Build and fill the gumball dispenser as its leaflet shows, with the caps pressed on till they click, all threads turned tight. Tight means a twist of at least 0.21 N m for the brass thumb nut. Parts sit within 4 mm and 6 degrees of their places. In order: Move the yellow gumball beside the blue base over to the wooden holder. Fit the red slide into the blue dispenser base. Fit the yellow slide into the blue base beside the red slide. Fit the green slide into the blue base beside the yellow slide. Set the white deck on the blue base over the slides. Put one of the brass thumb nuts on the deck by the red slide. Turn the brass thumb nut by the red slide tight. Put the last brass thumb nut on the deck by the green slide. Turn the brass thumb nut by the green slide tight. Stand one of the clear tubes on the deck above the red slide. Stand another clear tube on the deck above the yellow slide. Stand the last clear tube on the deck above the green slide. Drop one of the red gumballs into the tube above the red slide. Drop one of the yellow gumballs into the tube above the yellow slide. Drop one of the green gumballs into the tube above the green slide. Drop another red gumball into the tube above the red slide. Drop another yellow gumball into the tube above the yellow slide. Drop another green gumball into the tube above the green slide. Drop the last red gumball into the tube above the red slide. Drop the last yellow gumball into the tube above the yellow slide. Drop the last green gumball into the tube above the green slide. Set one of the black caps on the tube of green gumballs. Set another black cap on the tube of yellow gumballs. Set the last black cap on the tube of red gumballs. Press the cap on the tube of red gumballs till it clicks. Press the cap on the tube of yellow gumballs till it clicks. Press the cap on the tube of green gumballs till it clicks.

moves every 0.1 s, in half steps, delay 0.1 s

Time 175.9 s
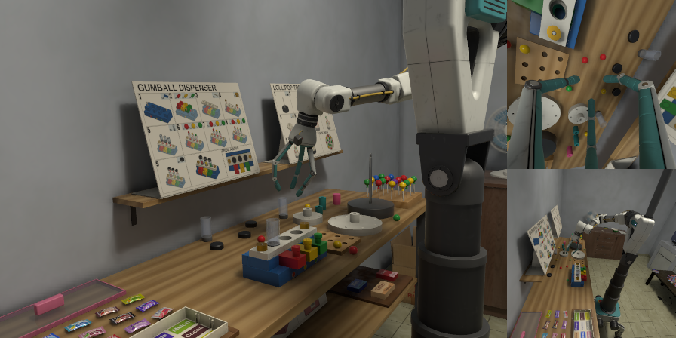C509 R525567568475596515434472570055t500466699i529517699m471517699e632490577

R522508637515470513500
R526520635515470511500
R532540628515470511500
R537556622515470511500
R541570614515470513500
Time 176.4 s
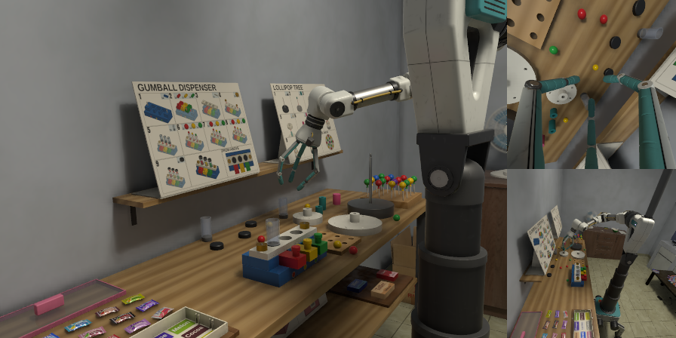C509 R528570598463591517424460552055t500466699i529517699m471517699e645486577

R545578608515472513500e522508493
R544584598513472511500e510512493
R540578592513476509500e498514496
R520566571510482507500e480520499
R499548550508488506500
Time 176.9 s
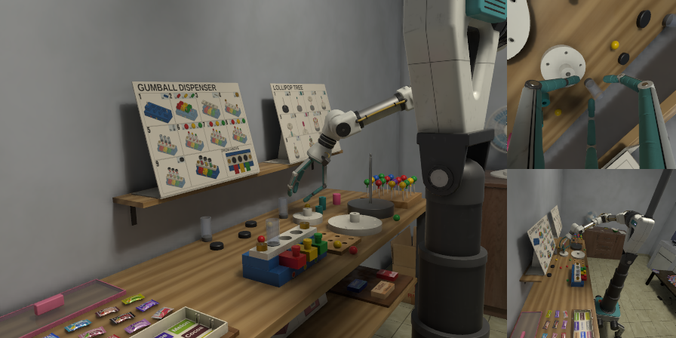C509 R536586621452586516419450531055t500466699i529517699m471517699e649488575

R487526525
hold
hold
R500496496500500500500
hold
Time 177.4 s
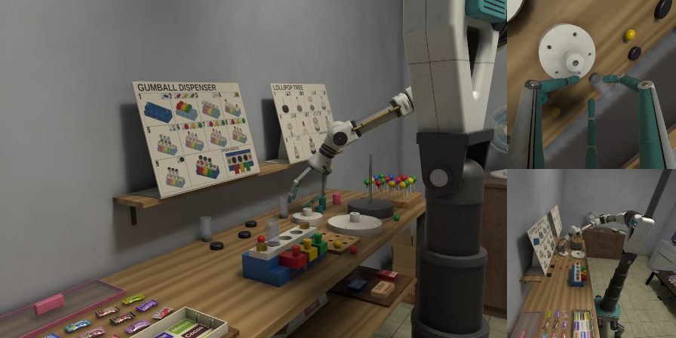C509 R535593628449585516419447525055t500466699i529517699m471517699e645491575

hold
hold
hold
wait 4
R484498501
R466500506
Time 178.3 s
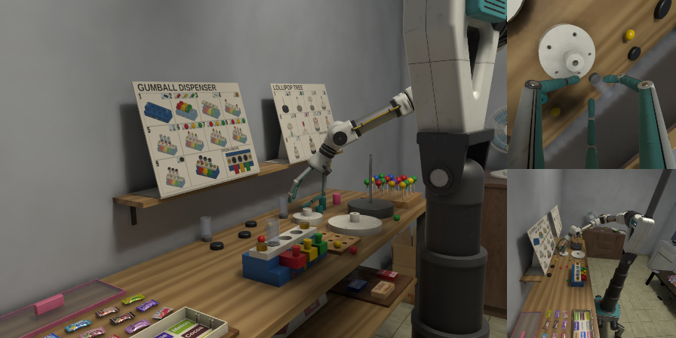C509 R535593628449585516419447525055t500466699i529517699m471517699e645491575

R453502511
R451502511t500502500i498499500m502499500
R464502508t500507500i493496500m507496500
R480500503502500498500t500511500i490494500m510494500
Rt500511500i490494500m510494500
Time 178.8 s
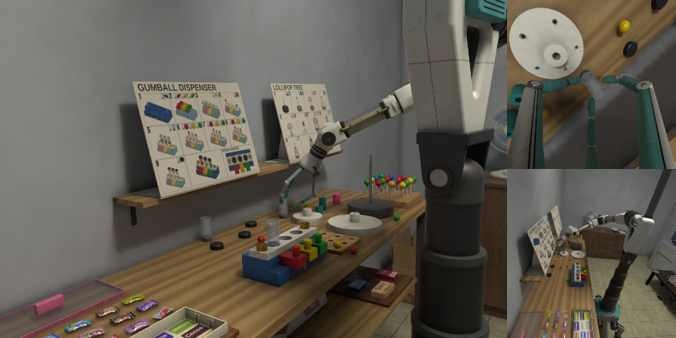C509 R527594630449585515419447525041t500473699i523513699m476513699e636493576

Rt500503500i495498499m504498499
Rt500502499i492496498m507497498
R502498496500500500500t500501499i492497497m507497497
hold
hold
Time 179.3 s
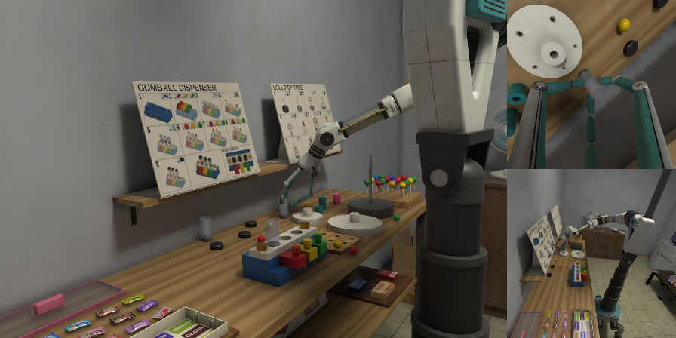C509 R526594631450585516419447525033t500479698i521510699m478511699e635493576

hold
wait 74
R504478492
R507460482500496500500
R505450454498488500500
R499454422496480498500
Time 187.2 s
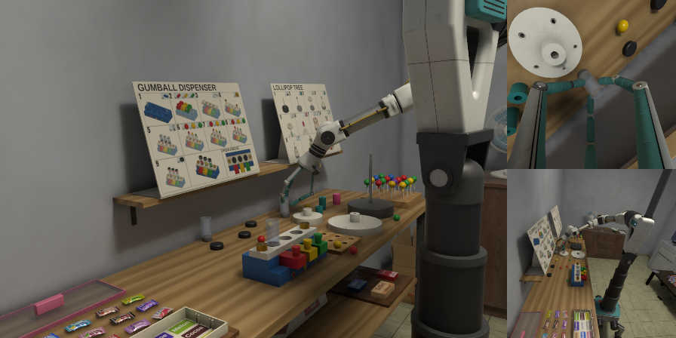C509 R527591630450585516419447525033t500479698i521510699m478510698e637492576

R492462394496472498500
R487466381496468498500e524478503
R486470373494464498500
R484472371494464496500
R484472371494464496500
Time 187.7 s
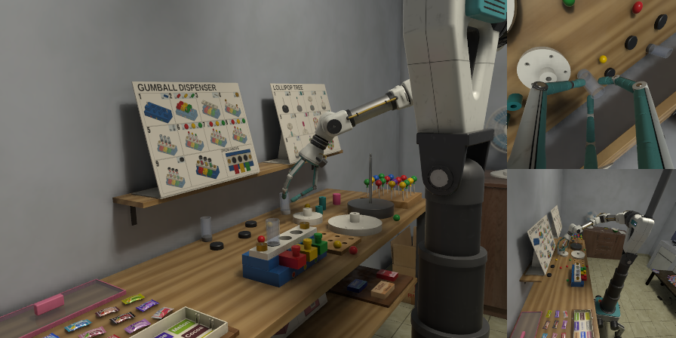C509 R526584609449586504415449510033t500479698i521510699m478510698e644487577

R484472369494464496500
R484472369494462498500
R484472369492462498500
R482472371492462498500e484492505
R482472371492464496500e478488507
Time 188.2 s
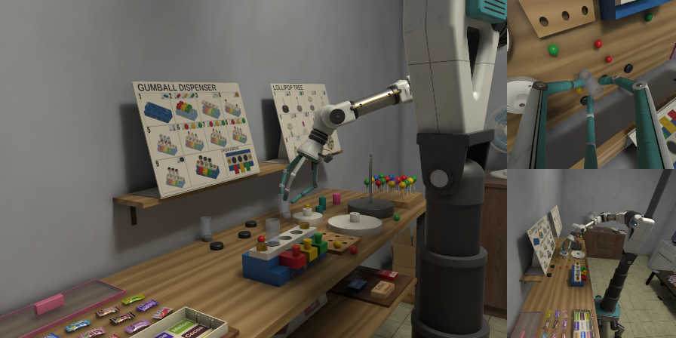C509 R524579581452587487414450489032t500479698i521510699m478510698e644486577

R482472371494464496500
R484474369494464496500
R482472369494464498500
R482472369494464498500
R482472371494464498500
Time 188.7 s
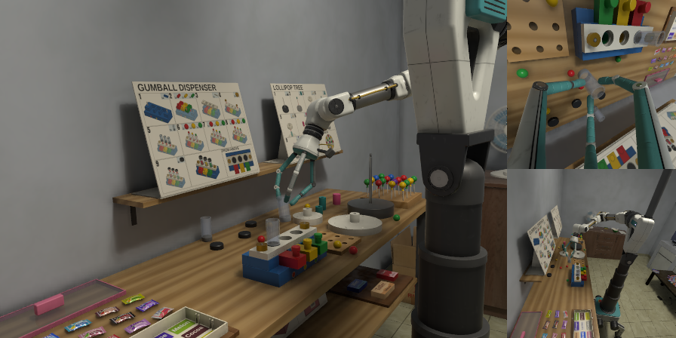C509 R521573554459587471418451470032t500479698i521510699m478510698e638484578

R482472371494464496500
R482474375494466496500e438500504
R485478385496468496500e440498504
R489496413496476498500
R493514444498484500500
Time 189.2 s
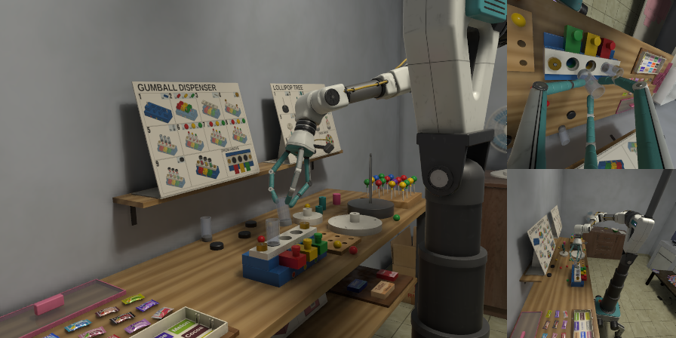C509 R518568525471586458428451450032t500479698i521510699m478510698e624485579

R498520472498492500500
R499514488
hold
hold
hold
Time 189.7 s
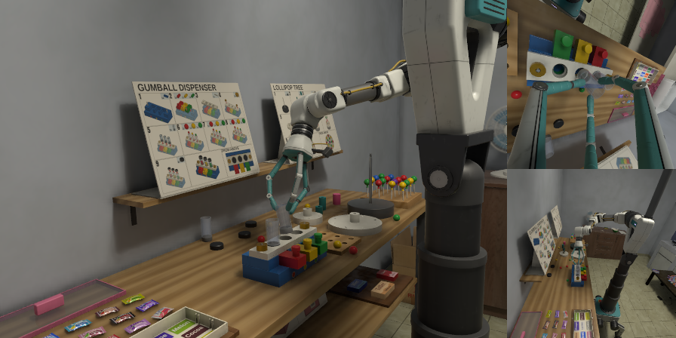C509 R518571520473585456431451447032t500479698i521510699m478510698e622487578

hold
hold
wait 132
R500512498498500500500
R500524498
R498528500496500500500e502510494
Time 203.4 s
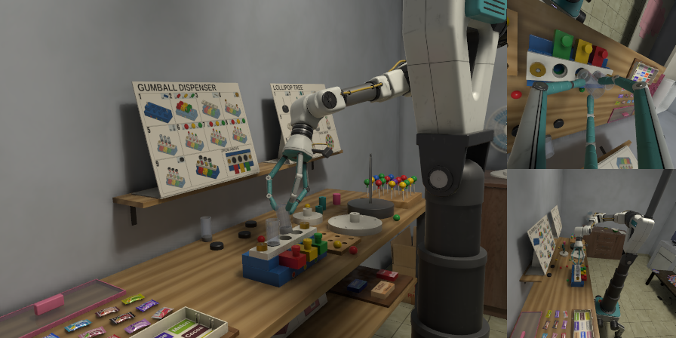C509 R517571520473585455431451447032t500479698i521510699m478510698e622487578

R496518500e500502496
R496508500500500502500
R498506498504500506500
R506506494511500511500
R513508487515500519500
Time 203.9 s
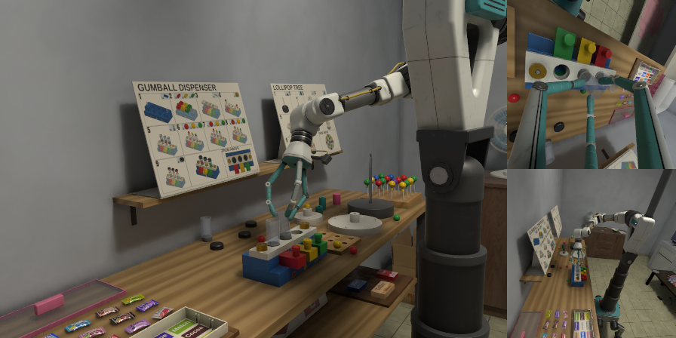C509 R517575520472585455432449448032t500479698i521510699m478510698e623489577

R519508485517500521500
R517508485515500519500
R511504489
R504504492
hold
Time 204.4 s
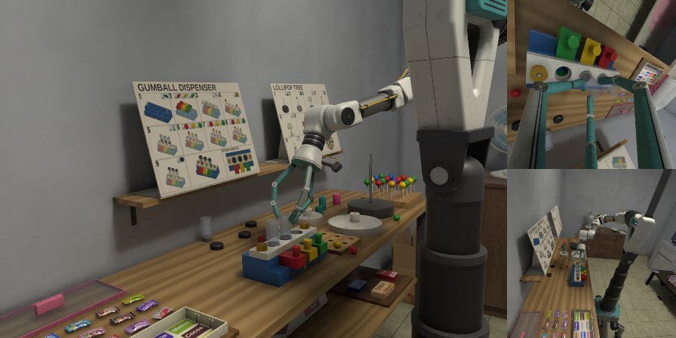C509 R519577519462585463438447443032t500479698i521510699m478510698e630492576

hold
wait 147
Ri494499499m507499499
Rt500496501i498501500m503501500
Rt500492501i503504500m498504500
Rt500490501i506506501m495506501
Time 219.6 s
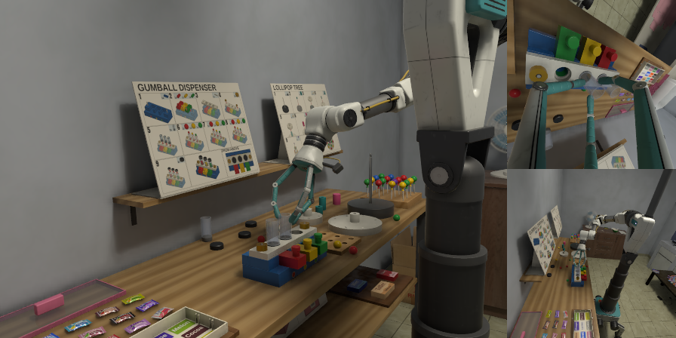C509 R519577519461584463438446443033t500479698i521510699m478510699e630493576

Rm495505501
hold
R502492500500502502500
R508476508500504502500
R511464515500510504500
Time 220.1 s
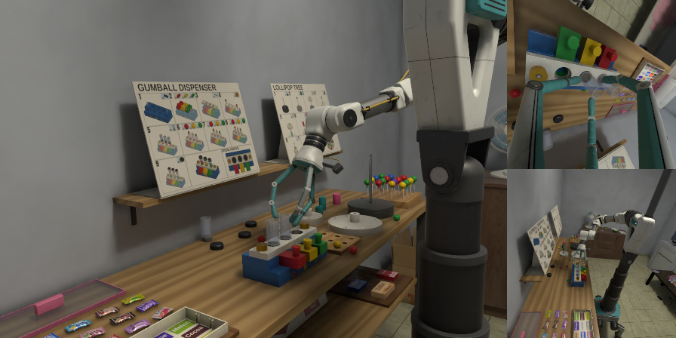C509 R519577519461584463438446443050t500469699i527516700m473516700e631492576

R503464520500522506500
R493474520499532510500t500497501i502501500m498501500
R483486517499540512500
R475494520499544514500t500498500
R467500522499546514500
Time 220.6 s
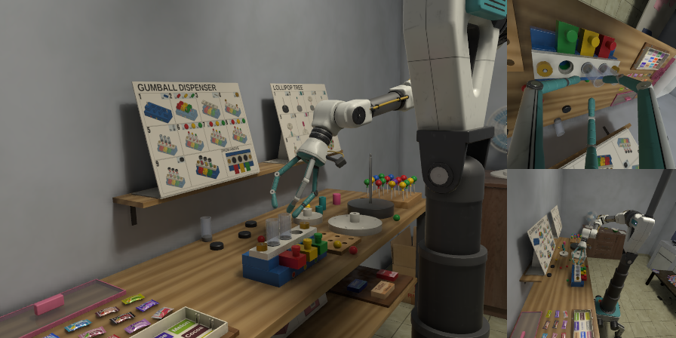C509 R519572523451582470432443454053t500467700i528517700m471517700e638493575

R458508531499546514500
R441522548499546514500
R428534564499546514500e482564471
R418542577499546514500e470568468
R415546579501546514500e464570464
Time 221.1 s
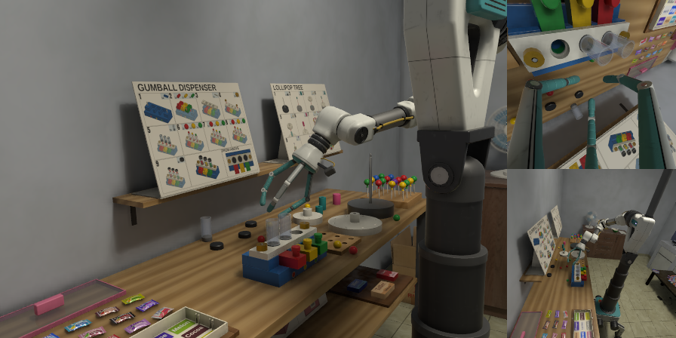C509 R508574533437576487427436478054t500466699i529517700m471517700e639506570

R416546575501546514500
R420546573501546514500
R424544569499546516500
R426544567501546516500
R428542562501546514500
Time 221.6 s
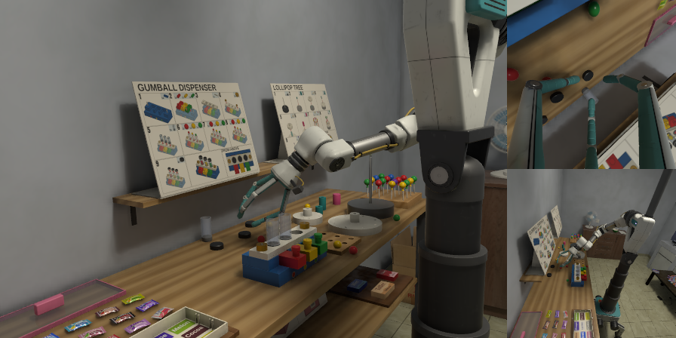C509 R489584550429570509430429503054t500466699i529517700m471517700e629521561

R431540558501546514500e436570430
R435538556501544512500
R441536550501540512500
R446532539500528508500
R458522527500516506500
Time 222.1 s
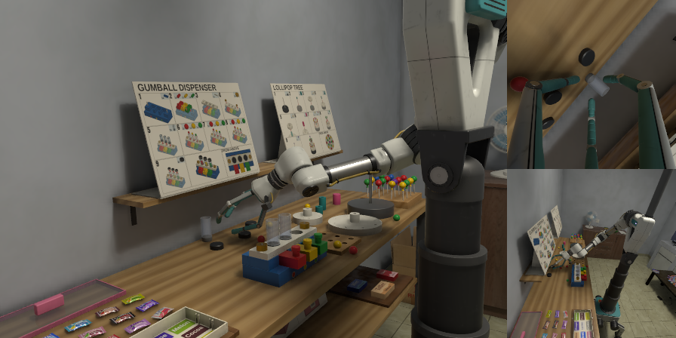C509 R475592565429563531441423524054t500466699i529517700m471517700e616535546

R475512516
R488504507
hold
hold
hold
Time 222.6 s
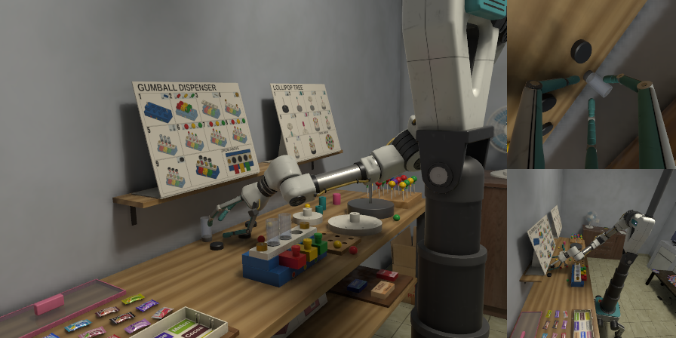C509 R469595569430562536445421528054t500466699i529517700m471517700e610538541

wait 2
R484500505500502500500
R469500514
R455502521
R453504521t500503500i497498500m503498500
R467502516t500508500i492495500m508496500
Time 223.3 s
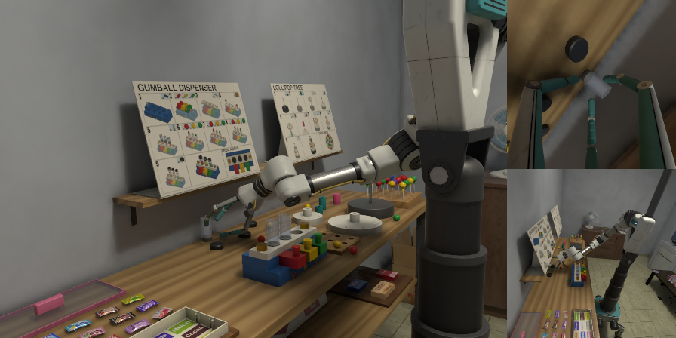C509 R465596571430562536445421528054t500466699i529517700m471517700e605538541

R480500507t500512500i489494500m511494500
Rt500502499i497498499m502498499
Rt500505499i493496498m507496498
Rt500504498i491496497m509496497
Rt500506499m509496498
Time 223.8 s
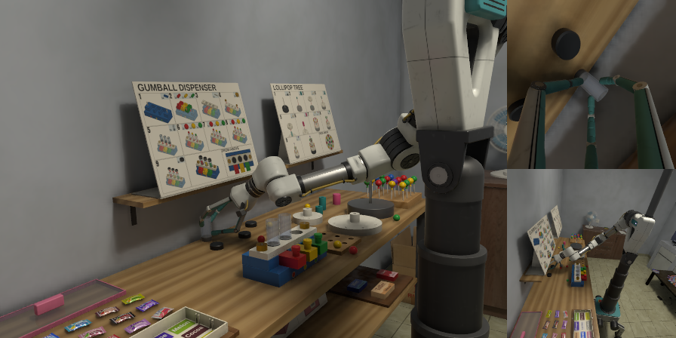C509 R461597573430562536445421529038t500475699i522512699m477512699e600537540

Ri491496498m509496498
hold
hold
R511480491i491497498m509497498e515494515
R525462482e531494522
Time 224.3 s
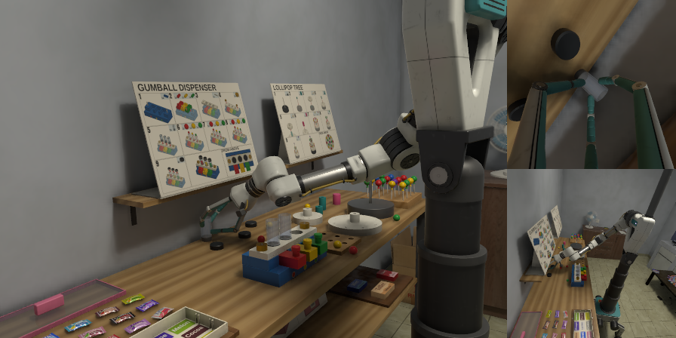C509 R461596573430562536445421528033t500479698i521510699m479511699e600537540

R550450465i490498498m509498498e560498524
R575452447i491498498m508498498e579504519
R594458432
R606458424502498500500
R609460421502494502500
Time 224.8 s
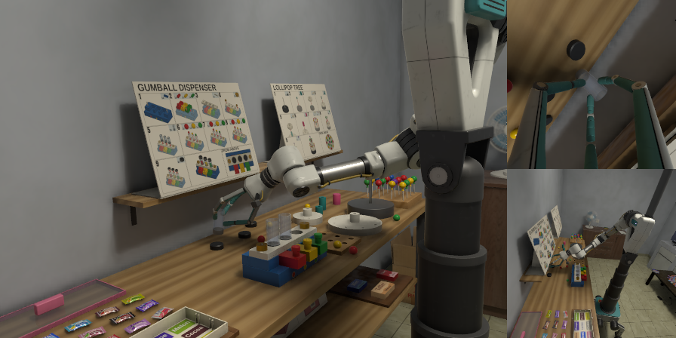C509 R474588565430562536445421528032t500480698i521509699m478509699e613537544

R611460421504492502500e614498503
R611462421506486504500e621488507
R613462421508480506500e625476509
R613464421508474508500e633466508
R613464421511470509500e637456508
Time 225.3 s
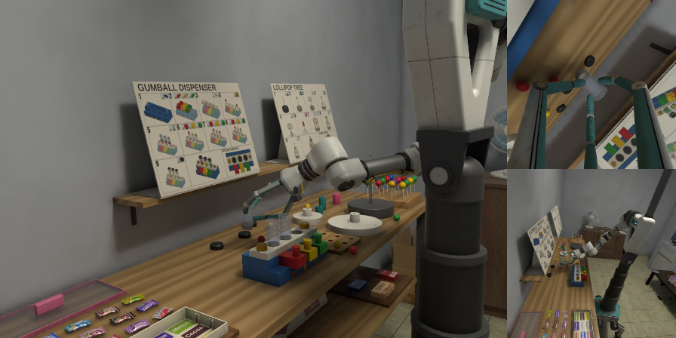C509 R500579547425558531445419519032t500480698i521509699m478509699e642535545

R613466421511470509500m509499498e632450504
R611468421510472507500e628444498
R609468421508476508500e620440493
R600472426506478506500
R577494443504484504500
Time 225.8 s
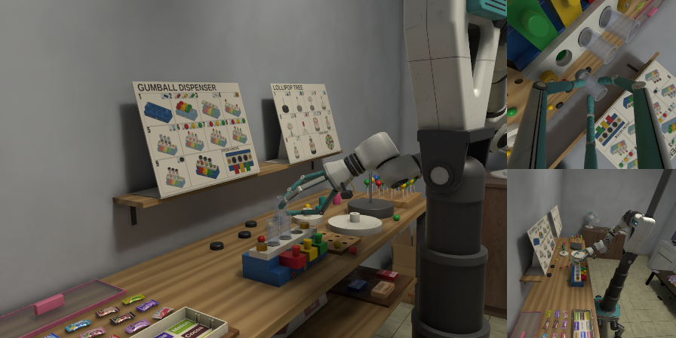C509 R523572531417552519448415503032t500480698i521509699m479510699e668524545

R548512463502490504500
R523518481
R508512492
hold
hold
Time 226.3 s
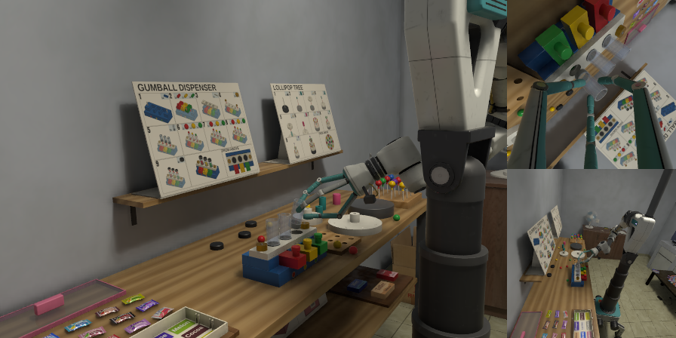C509 R530574526415550516449414500032t500480698i521509699m479510699e674522543

hold
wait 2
R500498500502492496500
R498500502504484492500
R498500506505472486500
R496500508505466484500
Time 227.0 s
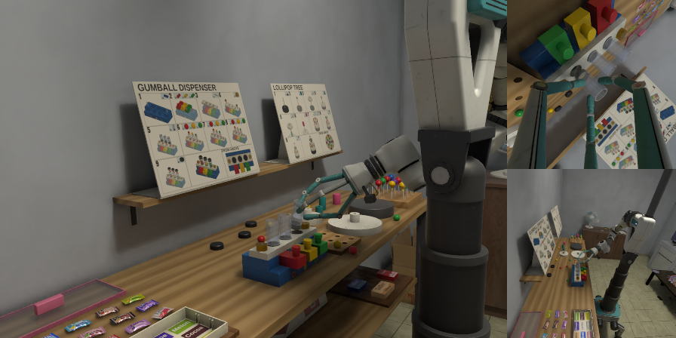C509 R529574527416552512447415496032t500480698i521509699m479510699e674520544

R496498508505466484500
R498498506503474486500
R498498502504484492500
R500496498502492496500
hold
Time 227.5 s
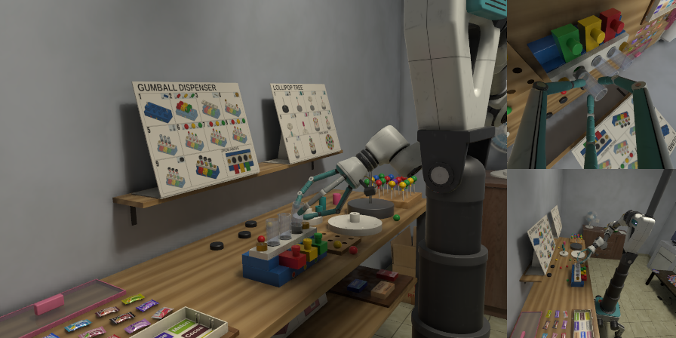C509 R529575527420560498441421483032t500480698i521509699m479510699e670510555

R500496496500498498500
hold
hold
hold
hold
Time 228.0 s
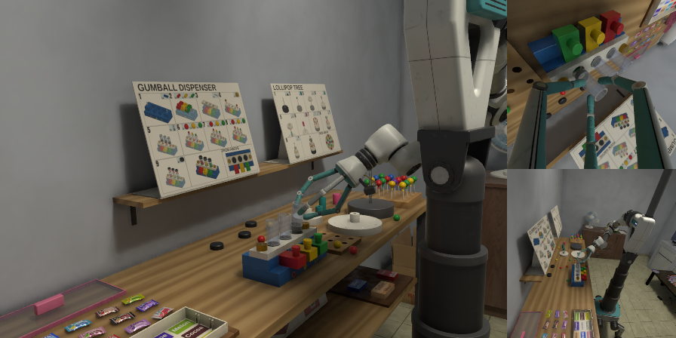C509 R529575527420561497441421482032t500480698i521509699m479510699e669509557

R500500500502492500500
R500502502502484498500m509500498
R500506504502484498500
R500508502
R500510496500496500500m508498498
R502508494
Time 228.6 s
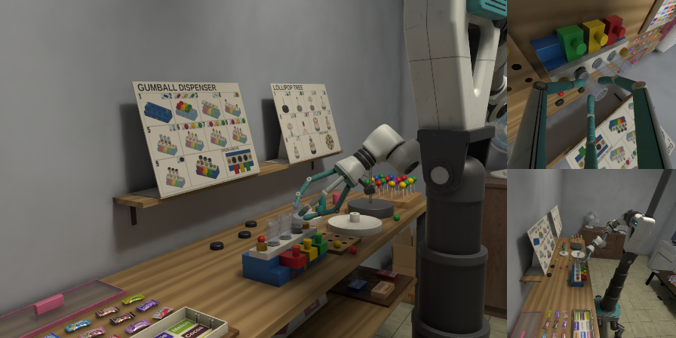C509 R529577528421561492442422477032t500480698i521509699m479510699e669506559

R504506494500498498500
R502504496498500496500
R496502500491500489500
R488500505485500481500m508498498
R485502509485500479500
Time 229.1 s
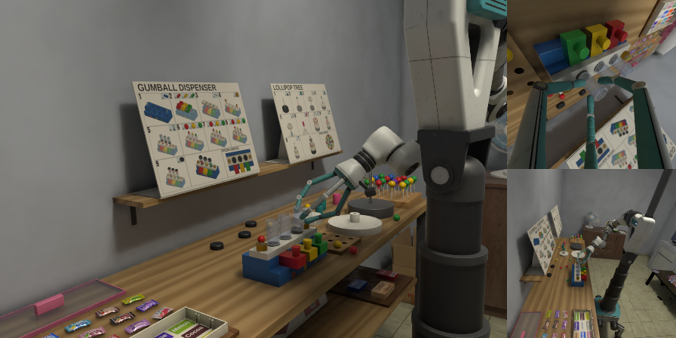C509 R530578527423563490440423478031t500480698i521509699m479510699e668506559

R487504509487500481500
R494504504491500489500
R498502500
hold
R500500498500500498500
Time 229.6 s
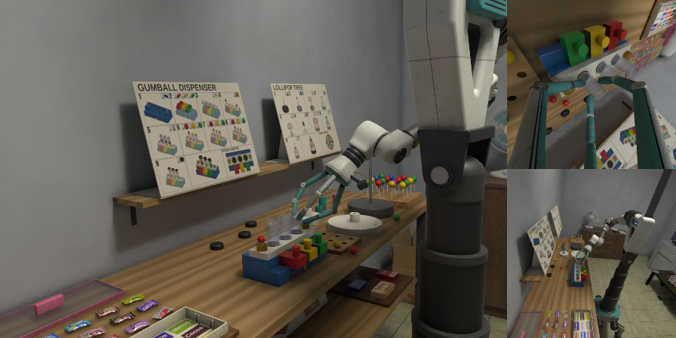C509 R528580529430570484432428484031t500480698i521509699m478509699e661502565

hold
hold
hold
Ri492498498
Rt500497501i495500499m505500499
Rt500492501i501504500m499503500
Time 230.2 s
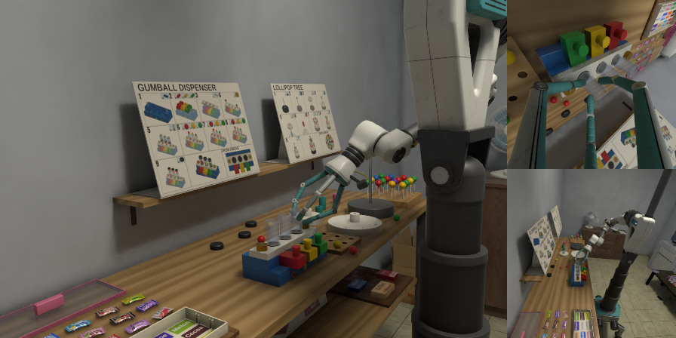C509 R528580529431570484431429485031t500480698i521509699m478510699e661501566

Rt500489501i505506500m495506500
Rt500491501i506506500m494506501
hold
R502496498i502501500m498501500
R518490501
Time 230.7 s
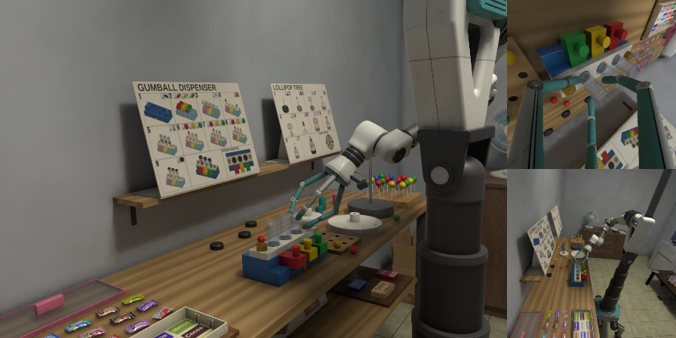C509 R528580529431570484431429485050t500469699i527516699m473516700e661501566

R533480508502500498500
R529456520504500492500
R512436535505500482500t500503500i498499500m502499500
R487446555506498472500t500505500i496497500m504498500
R470476568508498463500t500505500e425444551
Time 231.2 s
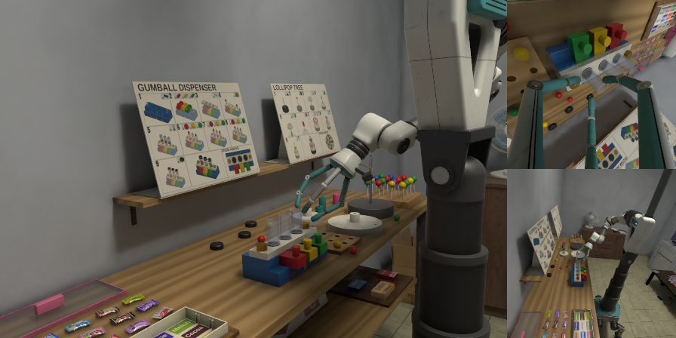C509 R533574532433573486429432484050t500469699i527516699m473516699e664495567

R462522574508498459500t500505500i496498500m504498500e407464548
R461554579508498461500t500502500m501499500e394482538
R461576579508498461500t500506498i493496498m507496498
R459584577510498461500t500501500i499499500m500499500
R456584569510500463500t500504499i495497499m505497499
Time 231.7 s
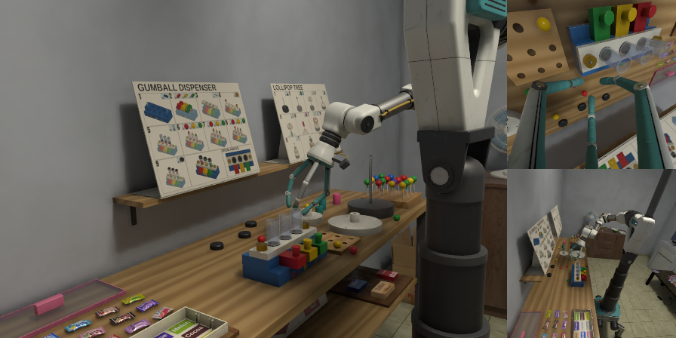C509 R527580548455589489414453479036t500476699i521512699m478513699e644488576

R457582559510500465500t500497501i502501501m498501501
R466570540506500474500m499501501
R477556521505500484500t500497501
R490534507
R498518500
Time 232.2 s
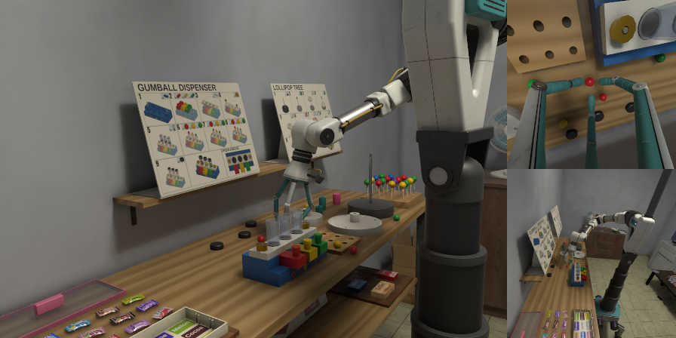C509 R520597560476597493406475477035t500475699i520512699m479512699e622492576

hold
hold
hold
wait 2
R498506496
R494516496
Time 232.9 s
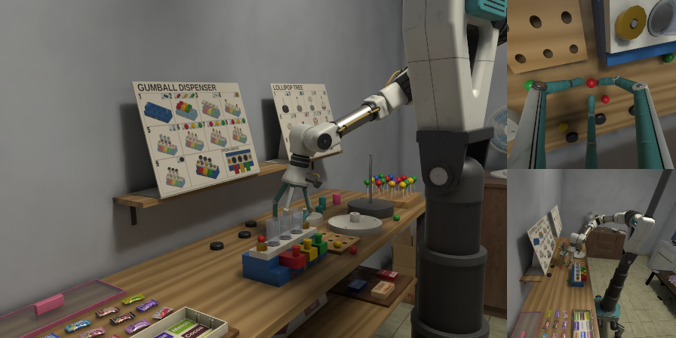C509 R520599561476597494406476477036t500475700i520512699m479512699e621493576

R492524496
R492526496t500503500i498499500m502499500
R494518496t500508500i493496500m507496500
R496510496t500512500i490494500m510494500
Rt500504499i496497499m505497499
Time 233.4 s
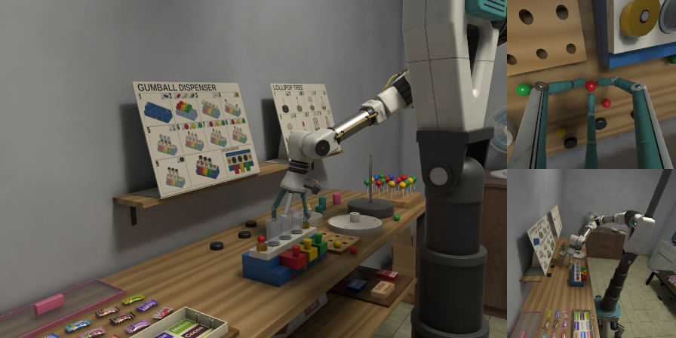C509 R518604560476597494406476477026t500481700i517509699m483510699e619496575

Rt500501500i500500501m501500500
Rt500504498i495497498m505497498
Rt500509498i489494497m511494497
Rt500512496i485492494m515491494
Rm514492495
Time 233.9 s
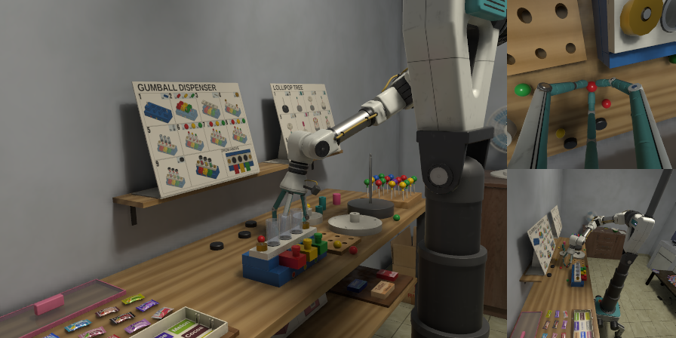C509 R518604560476597494406476477018t500485699i514508699m486508699e618496575

Rt500510497
Rt500509497i487492495
hold
hold
R500478496e500482506
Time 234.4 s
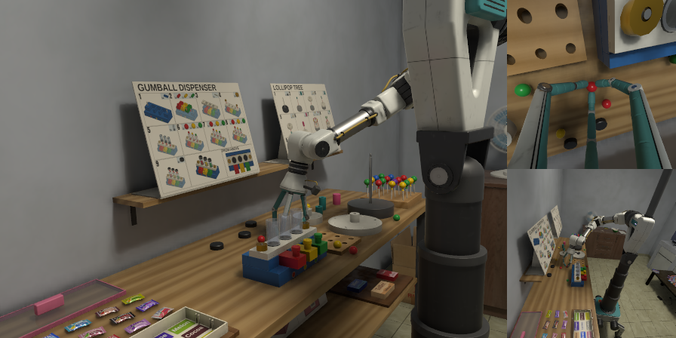C509 R518604560476597494406476477017t500486699i513508699m487508699e618496575

R497456490
R490432475
R483422453500500498500
R472412432
R467408418
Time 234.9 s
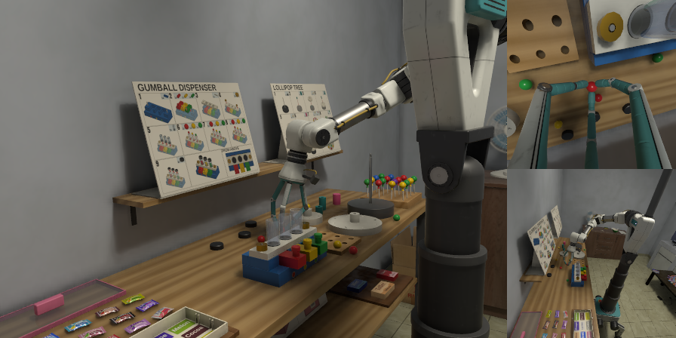C509 R517594556476597494406476477017t500486699i513508699m487508699e618492576

R466410408
R470412404502500498500
R474420395e448476499
R477426389502498496500
R483436383
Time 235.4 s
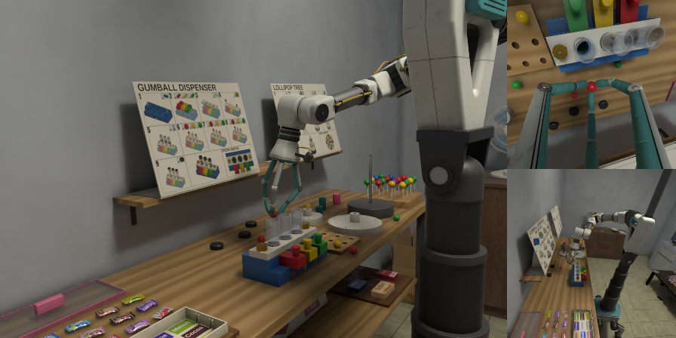C509 R511576537477597495406477477017t500486699i513508699m487508699e610487576

R487444379
R493456378500500498500
R495468382500500498500
R498486402
R500500430500500498500
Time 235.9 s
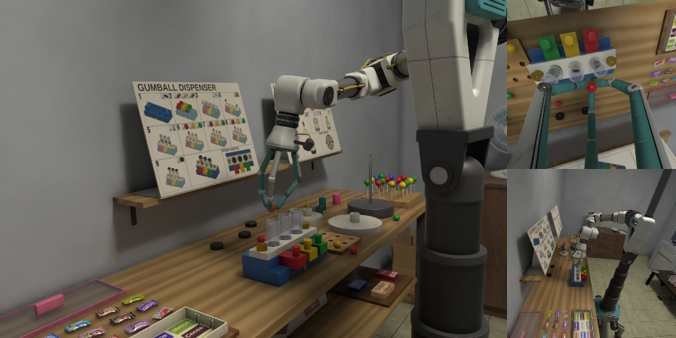C509 R509566512479598496405479476017t500486699i513508699m487508699e596486573

R502506460
hold
R502502492
hold
hold
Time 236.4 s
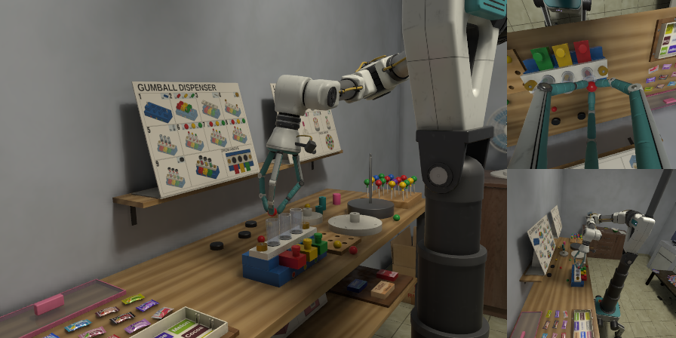C509 R509567505480598495405479476017t500486699i513508699m487508699e591489570

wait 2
R500506496
R500512496
R500514496
R500512496t500507498i490495497m511494496
R500508496t500502499i497498499m504498499e502498502
